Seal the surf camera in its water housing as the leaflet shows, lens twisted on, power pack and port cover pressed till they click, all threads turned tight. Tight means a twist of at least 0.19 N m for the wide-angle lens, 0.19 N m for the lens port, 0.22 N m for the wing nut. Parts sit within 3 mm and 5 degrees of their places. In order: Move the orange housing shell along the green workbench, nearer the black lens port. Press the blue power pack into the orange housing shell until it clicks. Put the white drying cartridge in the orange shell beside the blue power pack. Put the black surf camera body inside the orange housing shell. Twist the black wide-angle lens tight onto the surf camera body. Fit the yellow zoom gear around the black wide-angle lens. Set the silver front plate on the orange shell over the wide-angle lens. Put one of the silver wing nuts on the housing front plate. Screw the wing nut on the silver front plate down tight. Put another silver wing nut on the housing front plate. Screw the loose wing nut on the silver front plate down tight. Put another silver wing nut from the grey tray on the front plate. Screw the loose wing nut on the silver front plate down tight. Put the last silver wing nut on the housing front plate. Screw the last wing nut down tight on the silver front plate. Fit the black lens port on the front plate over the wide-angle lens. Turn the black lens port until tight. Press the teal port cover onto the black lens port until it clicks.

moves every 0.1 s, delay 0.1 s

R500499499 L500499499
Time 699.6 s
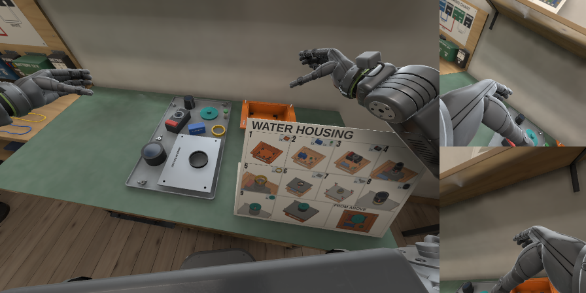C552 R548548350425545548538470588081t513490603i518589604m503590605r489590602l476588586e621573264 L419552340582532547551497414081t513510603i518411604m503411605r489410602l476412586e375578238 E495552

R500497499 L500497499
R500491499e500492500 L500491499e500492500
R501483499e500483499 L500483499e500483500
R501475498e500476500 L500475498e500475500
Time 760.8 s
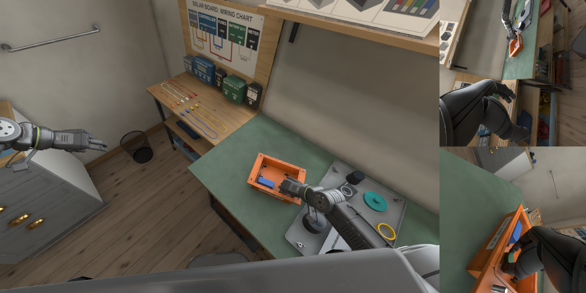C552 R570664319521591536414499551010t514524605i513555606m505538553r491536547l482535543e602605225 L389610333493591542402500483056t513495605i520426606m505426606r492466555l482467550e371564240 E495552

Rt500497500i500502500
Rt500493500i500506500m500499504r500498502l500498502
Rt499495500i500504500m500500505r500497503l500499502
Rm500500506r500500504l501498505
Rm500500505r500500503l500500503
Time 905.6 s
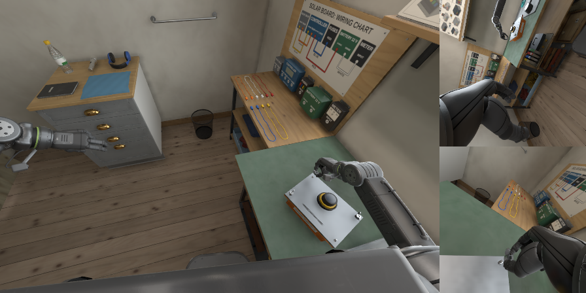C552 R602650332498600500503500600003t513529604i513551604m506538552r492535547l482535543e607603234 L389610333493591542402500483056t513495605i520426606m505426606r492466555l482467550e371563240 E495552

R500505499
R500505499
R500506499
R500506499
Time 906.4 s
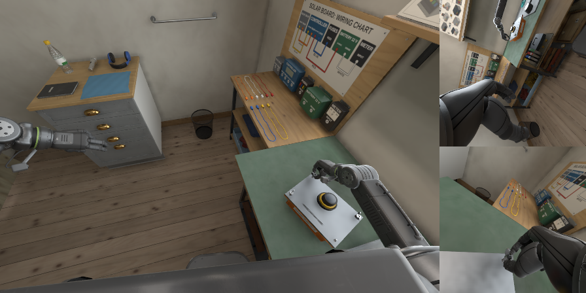C552 R602654332498600500503500600003t513529604i513551604m506538552r492535547l482535543e606604234 L389610333493591542402500483056t513495605i520426606m505426606r492466555l482467550e371563240 E495552

R499501499
R498501498
R499501497
R501501497
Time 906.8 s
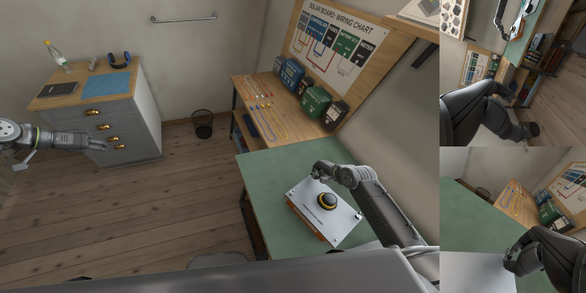C552 R602655332498600500503500600003t513529604i513551604m506538552r492535547l482535543e605604234 L389610333493591542402500483056t513495605i520426606m505426606r492466555l482467550e371563240 E495552

hold
R503501499
R502502499
R501504500
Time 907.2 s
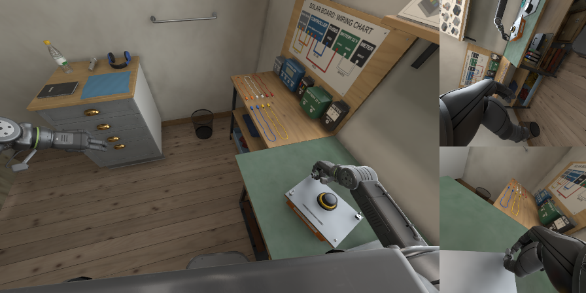C552 R602655332498600500503500600002t513530604i513552605m506538552r492535547l482535543e605604234 L389610333493591542402500483056t513495605i520426606m505426606r492466555l482467550e371563240 E495552

R499503499
R500502499
R500500499
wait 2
Rt501504499i501494499
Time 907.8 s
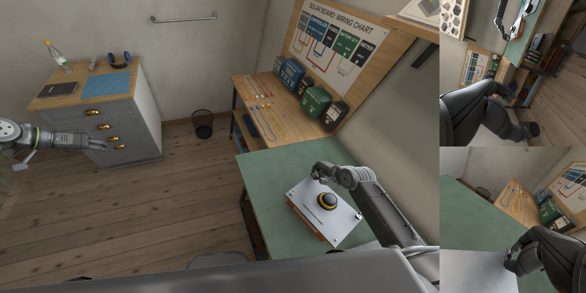C552 R602656332498600500503500600002t513530604i513552605m506538552r492535547l482535543e605605234 L389610333493591542402500483056t513495605i520426606m505426606r492466555l482467550e371563240 E495552

R500498499t501500500i500499500
R500494499500500499500t500499500i500501500
R500489500t500498500i500501500
R501486505t500498500i500502500
R501486511t500496500i500503500
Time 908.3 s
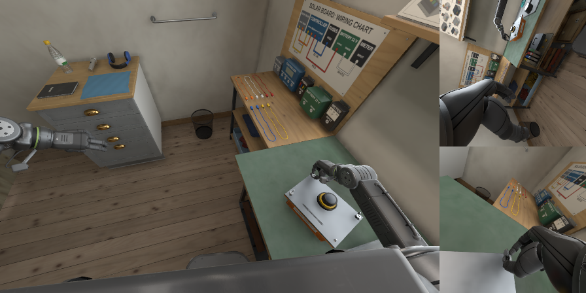C552 R602654332499600500503500600005t513528604i513553605m506538552r492535547l482535543e605604234 L389610333493591542402500483056t513495605i520426606m505426606r492466555l482467550e371563240 E495552

R501489519t500490500i500509500m500500502r500499504l500499501
R501494523499500499500t500490500i500507500m500498506r500499503l500498504
R501501520m500498507r500498504
R500507514i500502500m500499506r500499504
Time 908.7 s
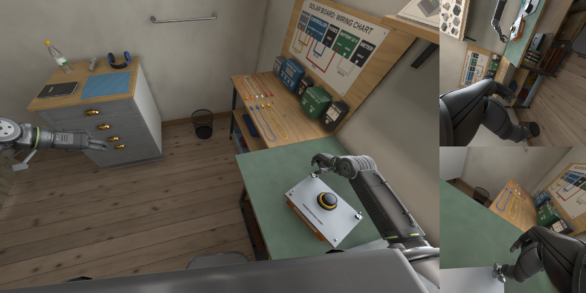C552 R602651339500600500503500600017t513519604i513561605m506536556r492534550l482534545e606604240 L389610333493591542402500483056t513495605i520426606m505426606r492466555l482467550e371564240 E495552

R500510507501500500500m500501505l501500504
R501510502t500499500r500501503
R503507499501499500500r500500502
R505503498500497500500l500500501
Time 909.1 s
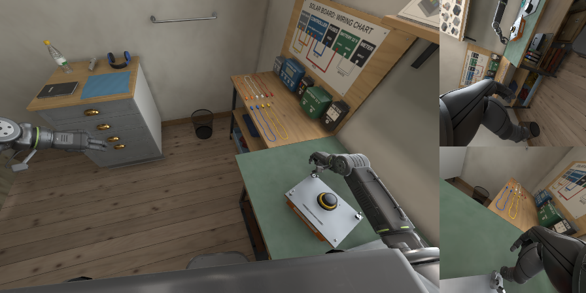C552 R602654342500600500503500600020t513517604i513562605m506537562r492534554l482533549e605605244 L389610333493591542402500483056t513495605i520426606m505426606r492466555l482467550e371563240 E495552

R506501496500496500500
R506500494500496500500
R505500492500496500500
R504499492500496500500
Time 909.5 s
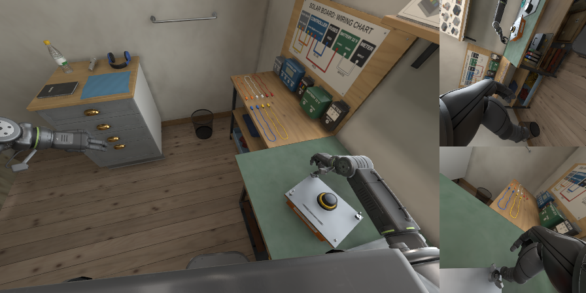C552 R604655341500600500498500600020t513517604i513562605m506537562r492533555l482533550e606604244 L389610333493591542402500483056t513495605i520426606m505426606r492466555l482467550e371563240 E495552

R502499491500496500500
R500499491500496500500
R497500491500496500500t500498501
R495500490500496500500
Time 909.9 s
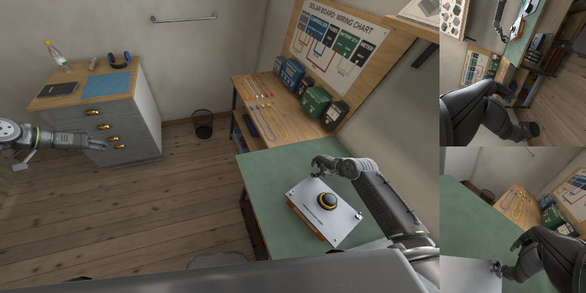C552 R605655338500600500493500600017t513520603i513562605m506537562r492533555l482533550e608602241 L389610333493591542402500483056t513495605i520426606m505426606r492466555l482467550e371563240 E495552

R493500491500496500500t500494501
R492501492500496501500t501492501
R491501494500497501500
R490501496500496500500t504492501
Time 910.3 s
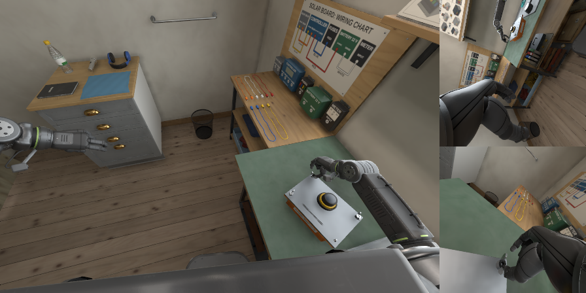C552 R603655336500600500488500599018t509519604i513562605m506537562r492533555l482533550e608601239 L389610333493591542402500483056t513495605i520426606m505426606r492466555l482467550e371563240 E495552

R489500499500496500500t505494501
R490499501500496500500
R491499504500497500500t507498501
R492499505500497500500
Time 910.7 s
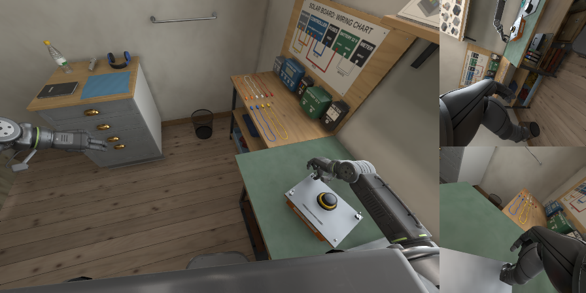C552 R599655336500600500483500599026t510511605i513562605m506537562r492533555l482533550e608601239 L389610333493591542402500483056t513495605i520426606m505426606r492466555l482467550e371563240 E495552

R493499506500496500500t506503500
R495499507500496500500t506505500
R498499508501496501500t505507499
R500500508501496501500t504509499
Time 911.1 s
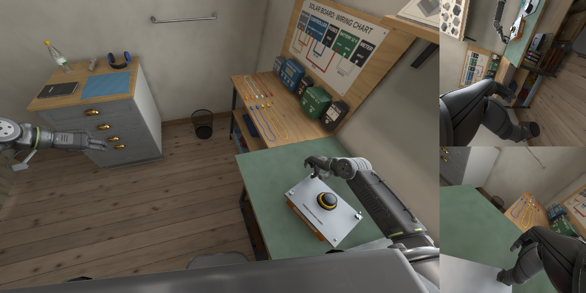C552 R597655338500600500478501598028t514509605i513562605m506537562r492533555l482533550e608601242 L389610333493591542402500483056t513495605i520426606m505426606r492466555l482467550e371564240 E495552

R502499508500496500500t502510499
R504499507500497500500t500510499
R505499506500497500500t498510499
R507500504501496500500t497509499
